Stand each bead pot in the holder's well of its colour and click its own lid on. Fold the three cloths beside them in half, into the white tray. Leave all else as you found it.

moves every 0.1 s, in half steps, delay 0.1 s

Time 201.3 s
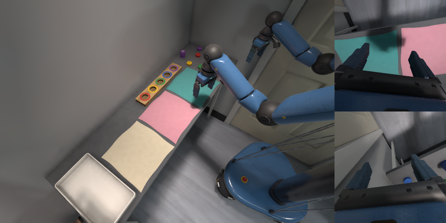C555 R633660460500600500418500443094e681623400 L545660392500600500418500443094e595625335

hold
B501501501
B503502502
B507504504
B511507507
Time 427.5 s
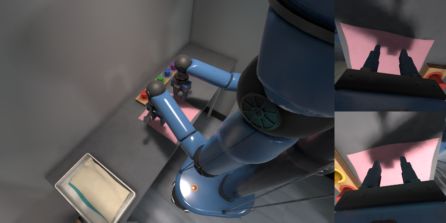C555 R515675394500600500580500439046e592627374 L487675356500600500421500561046e531627290

R501530499 L500530500
R500528500 L500528500
R500524500 L501524499
R500516500 L501518499
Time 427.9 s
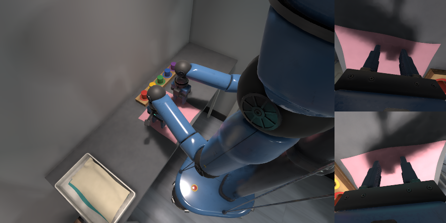C555 R515681394500600500580500439046e592628373 L487681356500600500421500561046e531627290

R500510500 L500510500
R500506500 L500506500
R500504500 L500504500
R500504500 L500504500
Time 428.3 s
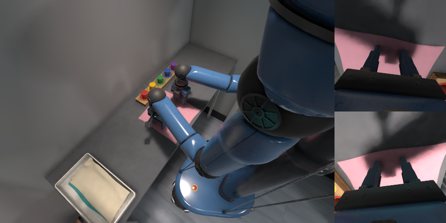C555 R515684394500600500580500439046e593628373 L487684356500600500421500561046e531627290

R500504500 L500504500
R500504500 L500504500
R501504499 L500504500
hold
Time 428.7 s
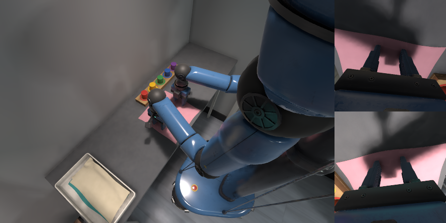C555 R515685394500600500580500439046e593628373 L487685356500600500421500561046e531627290

hold
R500502500
hold
R500502500500500500494 L500502500500500500494
hold
R500502500500500500494
hold
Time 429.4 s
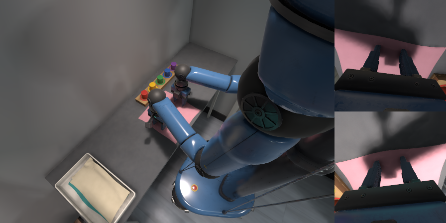C555 R515685394500600500580500440046e593628373 L487685356500600500421500561043e531627290

R500502500500500500493 L500502500500500500494
hold
R499502501500500500494 L500502500500500500494
hold
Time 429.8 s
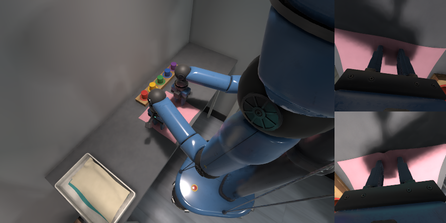C555 R516685394500600500580500440034e593628373 L487685356500600500421500561035e531627290

hold
hold
R500502500500500500494 L500502500500500500493
hold
hold
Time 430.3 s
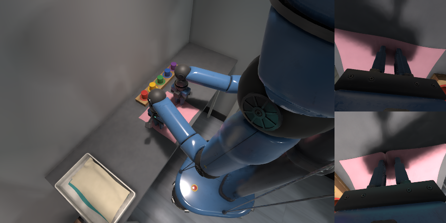C555 R515685394500600500580500440023e593628373 L487685356500600500421500561023e531627290

hold
R500502500500500500493 L500502500500500500494
hold
R500502500500500500494 L500502500500500500494
hold
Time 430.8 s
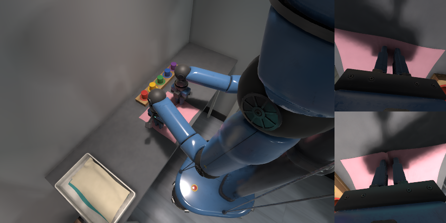C555 R515685394500600500580500440017e593628373 L487685356500600500421500561017e531627290

R500502500500500500496 L500502500500500500496
hold
hold
hold
R500502500500500500495 L500502500500500500495
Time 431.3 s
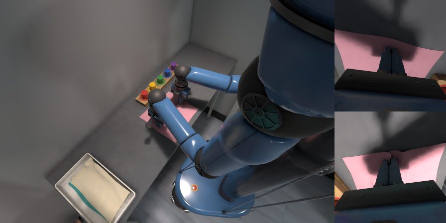C555 R515685394500600500580500440006e593628373 L487685356500600500421500561006e531627290

hold
hold
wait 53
L499500501
L499496501
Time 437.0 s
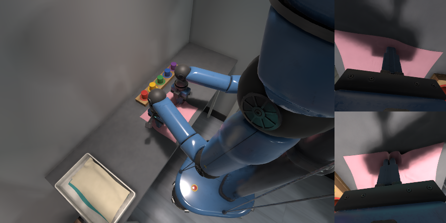C555 R515685394500600501580500440002e593628373 L487685356500600500420500561000e531627290

L499492501
L499492501500500500540
L500496500500500500540
L500498500500500500540
